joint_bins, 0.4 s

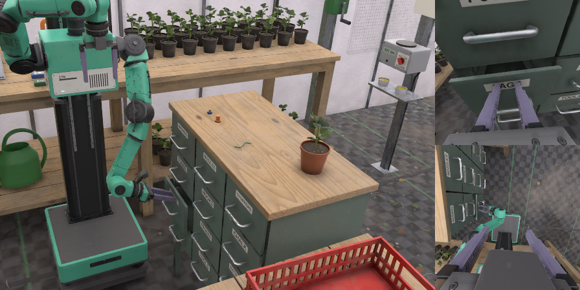R joints 144 12 -120 70 -37 98 -133, 391 3 1137, 0 0 -100, 0 -100 0, 80. L joints 38 1 -127 42 46 -97 -9, 339 258 572, 5 91 -40, 100 -6 0, 30. Torso joints 690. Camera 1737 -278 1669, -77 40 -49, 44 90 6

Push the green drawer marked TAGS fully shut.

128 128 128 128 128 128 128 255 123 139 138 126 112 128 124 97 128
